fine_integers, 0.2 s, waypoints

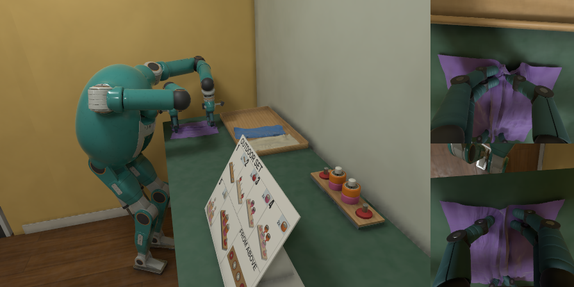R 197 168 18, -1 1 -100, -42 91 2, 28, tips 0 -22 145, 12 25 147, -12 22 147. L 386 242 16, 0 1 -100, 43 -90 -1, 10, tips 0 14 144, 12 -14 145, -12 -13 146. Base. Camera 868 -1283 667, -27 86 -43, 96 25 -9
19743,16813,1755,6812,-30551,-228,2783,0,-2152,14525,1151,2523,14690,-1152,2160,14699,38570,24214,1613,-30562,-6906,-27,1042,0,1411,14392,1151,-1415,14506,-1152,-1266,14555,0,0,0

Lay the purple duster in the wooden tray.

19792,16731,1547,6804,-30551,-195,1840,0,-1686,14577,1152,2035,14684,-1151,1644,14679,38588,24224,1529,-30563,-6906,-9,209,0,703,14142,1151,-909,14407,-1151,-765,14355,-9,9,-1
